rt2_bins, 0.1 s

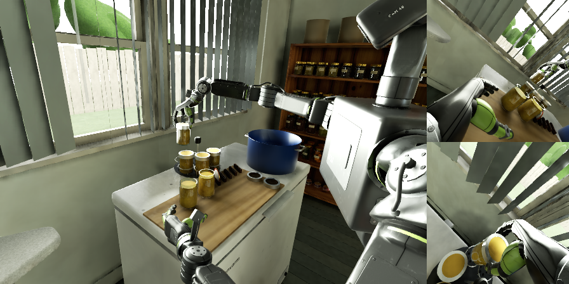R 661 -465 223, -1 1 -100, 96 -26 -1, 65, tips 16 8 125, 23 87 125, 6 88 125, -10 43 56, -22 42 51. L 490 -11 70, -10 -97 -21, -99 11 0, 91, tips 15 6 124, 21 -100 126, 4 -100 125, -13 -100 122, -28 -100 105. Base. Camera 309 562 527, 18 -92 -34, -98 -20 4

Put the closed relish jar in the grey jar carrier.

0 128 128 126 128 128 128 123 128 128 128 128 128 128 128 128 128 128 128 128 128 128 128 128 128 128 128 128 128 13 128 128 128 128 128 128 128 128 128 128 128 128 128 128 128 128 128 128
